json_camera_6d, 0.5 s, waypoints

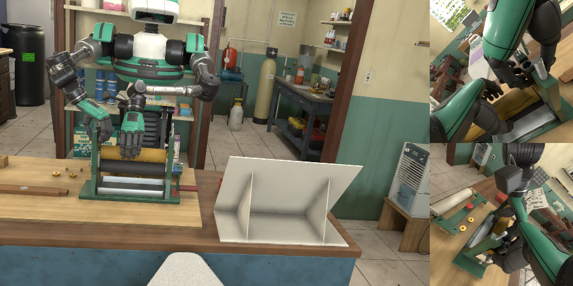R -395 -17 1236, -13 94 30, 98 8 16, 22, tips 19 28 124, 21 64 125, 4 65 125, -13 61 122, -28 63 109. L -304 29 1262, -13 94 31, -12 -32 94, 62, tips 15 -8 125, 21 -85 125, 4 -85 125, -13 -85 122, -27 -87 109. Base. Camera 630, 12 -94 -31
{"right": {"position": [-0.395, -0.017, 1.236], "rotation": [-0.128, -0.318, 0.939, 0.984, 0.079, 0.161], "gripper": 0.022, "thumb": [0.019, 0.028, 0.124], "index": [0.021, 0.064, 0.125], "middle": [0.004, 0.065, 0.125], "ring": [-0.013, 0.061, 0.122], "little": [-0.028, 0.063, 0.109]}, "left": {"position": [-0.304, 0.029, 1.262], "rotation": [-0.985, -0.081, -0.152, -0.119, -0.322, 0.939], "gripper": 0.062, "thumb": [0.015, -0.008, 0.125], "index": [0.021, -0.085, 0.125], "middle": [0.004, -0.085, 0.125], "ring": [-0.013, -0.085, 0.122], "little": [-0.027, -0.087, 0.109]}, "base": [0.000, 0.000, 0.000]}

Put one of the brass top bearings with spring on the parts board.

{"right": {"position": [-0.389, -0.099, 1.209], "rotation": [-0.086, -0.312, 0.946, 0.988, 0.094, 0.121], "gripper": 0.007, "thumb": [0.019, 0.056, 0.113], "index": [0.020, 0.047, 0.118], "middle": [0.004, 0.058, 0.122], "ring": [-0.013, 0.061, 0.122], "little": [-0.028, 0.063, 0.109]}, "left": {"position": [-0.276, -0.054, 1.239], "rotation": [-0.990, -0.100, -0.097, -0.062, -0.309, 0.949], "gripper": 0.044, "thumb": [0.015, -0.018, 0.124], "index": [0.021, -0.078, 0.125], "middle": [0.004, -0.081, 0.125], "ring": [-0.013, -0.081, 0.122], "little": [-0.027, -0.083, 0.109]}, "base": [0.000, 0.000, 0.000]}
